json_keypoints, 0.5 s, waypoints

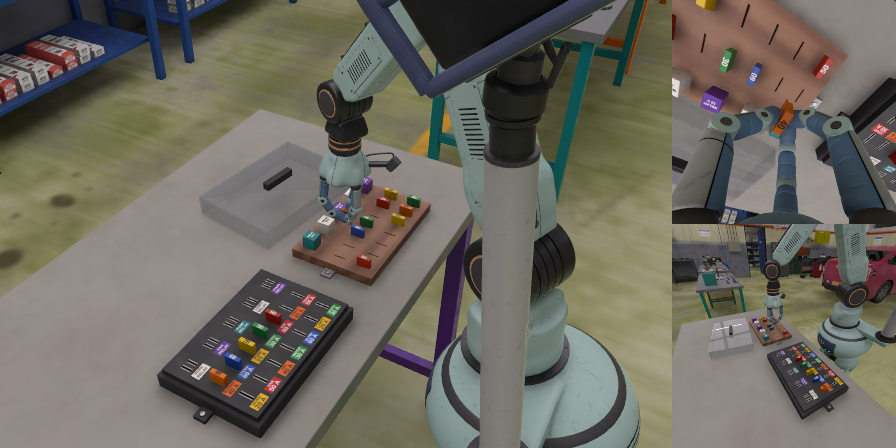R 349 -144 108, -1 0 -100, 0 100 0, 3, tips 0 -12 145, 5 7 144, -4 7 142. Base. Camera -170 766 904, 40 -68 -62, -86 -51 0
{"arm": {"points": [349.6, -143.1, 228.0, 348.8, -155.0, 108.0, 348.7, -132.3, 107.9], "thumb": [0.0, -11.5, 145.2], "index": [4.9, 6.7, 143.6], "middle": [-4.2, 7.0, 142.2]}, "base": [0.0, 0.0, 0.000]}

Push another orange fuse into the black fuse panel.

{"arm": {"points": [349.1, -24.0, 228.0, 348.2, -57.0, 107.9, 348.1, 9.5, 108.0], "thumb": [0.0, 24.7, 115.8], "index": [-30.9, -17.8, 100.7], "middle": [28.6, -16.7, 102.9]}, "base": [-0.5, 0.3, 0.000]}
